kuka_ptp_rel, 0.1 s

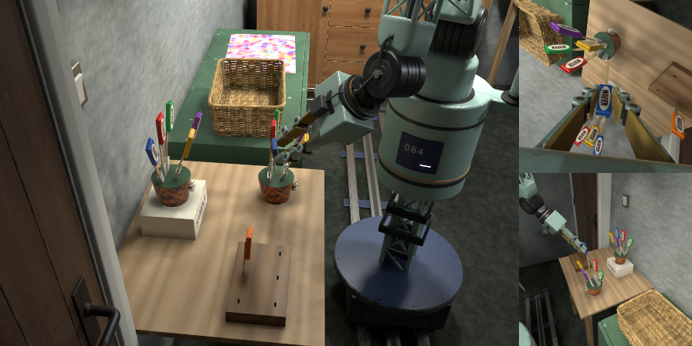R joints 2 31 131 -68 46 107, 568 -244 1037, -7 -66 -74, 73 47 -49, 31. Torso joints 162. Base. Camera 1433 158 1687, -70 -38 -61, -48 88 1

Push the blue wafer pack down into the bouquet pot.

PTP_REL {A1 0.37, A2 -0.09, A3 0.99, A4 -2.01, A5 -0.05, A6 4.64}
GRIP(29.9)
